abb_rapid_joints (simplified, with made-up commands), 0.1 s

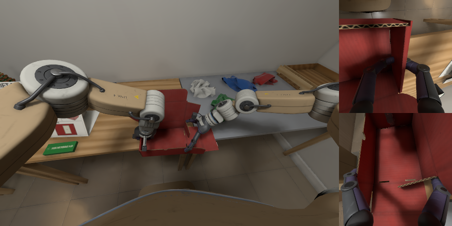R joints 78 45 -106 103 -31 11 156, 363 -120 855, 0 69 -73, 98 -14 -13, 126, tips 0 -86 138, 0 83 139. L joints 94 -14 -119 82 -78 -2 94, 373 92 840, 17 27 -95, 1 96 28, 3, tips 0 11 145, 0 -8 143. Torso joints 510. Base. Head -7 51. Camera 95 -12 1374, 63 -8 -78, -12 -99 0
T_ROB_R: MoveAbsJ [78.2,45.3,-106.4,102.8,-31.3,11.1,155.8], v10, fine, tool0;
T_ROB_R: g_MoveTo 126.1;
T_ROB_R: Set_thumb [0.0,-86.1,138.0];
T_ROB_R: Set_index [0.0,83.0,139.5];
T_ROB_L: MoveAbsJ [93.6,-13.6,-118.8,82.0,-77.8,-2.1,94.1], v10, fine, tool0;
T_ROB_L: g_MoveTo 2.8;
T_ROB_L: Set_thumb [0.0,11.0,145.2];
T_ROB_L: Set_index [0.0,-8.4,143.1];
Set_torso [510.3];
Set_base [0.0,0.0,0.0];
Set_head [-7.1,50.7];

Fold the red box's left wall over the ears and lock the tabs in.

T_ROB_R: MoveAbsJ [78.3,45.3,-106.4,103.1,-31.3,10.6,156.0], v20, fine, tool0;
T_ROB_R: Set_thumb [0.0,-68.1,145.0];
T_ROB_R: Set_index [0.0,55.0,148.5];
T_ROB_L: MoveAbsJ [95.3,-14.2,-120.5,83.2,-76.2,-0.4,95.3], v80, fine, tool0;
T_ROB_L: g_MoveTo 0.0;
T_ROB_L: Set_thumb [0.0,12.0,145.2];
T_ROB_L: Set_index [0.0,-8.5,143.1];
Set_torso [508.6];
Set_base [0.0,0.1,0.0];
